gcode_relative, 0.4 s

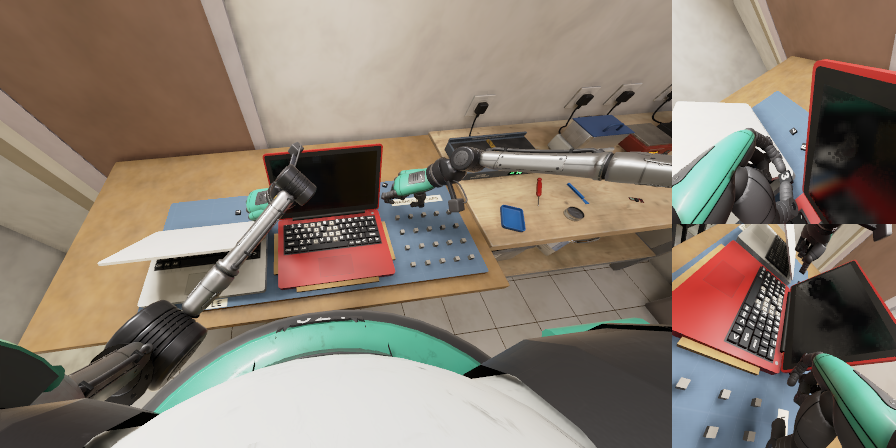R 453 -246 925, 12 -9 -99, 29 95 -5, 27, tips 16 18 107, 16 76 107, 6 44 74, -10 40 66, -22 39 60. L 458 127 945, 23 -4 -97, -20 -98 -1, 5, tips 18 -32 107, 19 -59 108, 6 -45 65, -10 -42 58, -21 -41 52. Base. Head -7 58. Camera 70 -8 1466, 53 -6 -85, -11 -99 0

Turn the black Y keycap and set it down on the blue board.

T1 G91 G1 X87.7 Y0.1 Z-29.6 A3.5 B4.5 C-11.1 S27.7
T2 G91 G1 X-13.7 Y-62.1 Z-31.2 A-0.3 B-0.3 C7.8 S0.0
